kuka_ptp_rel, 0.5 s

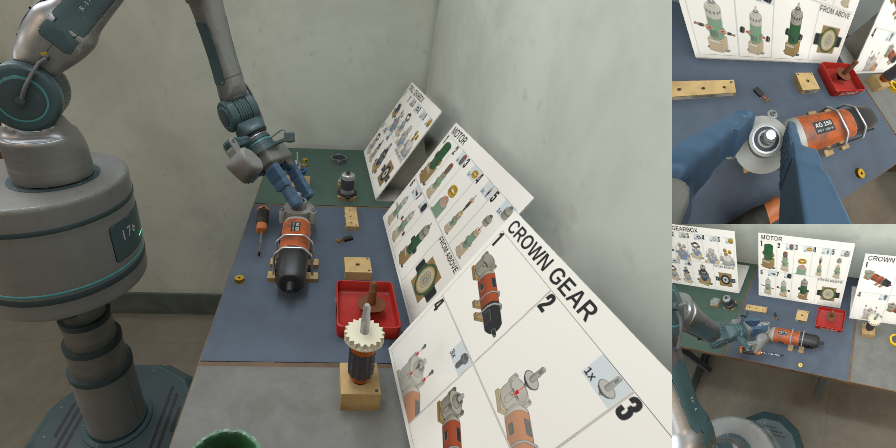R joints -19 37 130 -111 40 -26, 548 20 95, 56 -44 -70, -52 -85 12, 37. Torso joints 250. Base. Camera 586 -845 513, 6 87 -48, 100 -4 4

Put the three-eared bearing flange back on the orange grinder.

PTP_REL {A1 0.07, A2 -0.40, A3 0.27, A4 0.03, A5 -0.04, A6 -0.11}
GRIP(49.4)
